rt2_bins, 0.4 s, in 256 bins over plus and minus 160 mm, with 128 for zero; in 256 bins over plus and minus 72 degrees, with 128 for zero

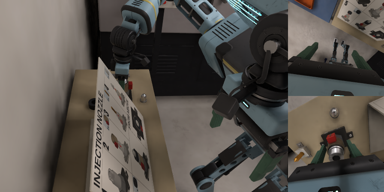R 451 -359 58, 1 0 -100, 36 93 0, 66. L 397 171 311, 0 0 -100, 0 -100 0, 110. Base. Camera 663 355 636, -30 -70 -64, -94 34 7

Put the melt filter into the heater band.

0 128 127 162 128 128 142 102 128 128 128 128 128 128 0 128 128 128
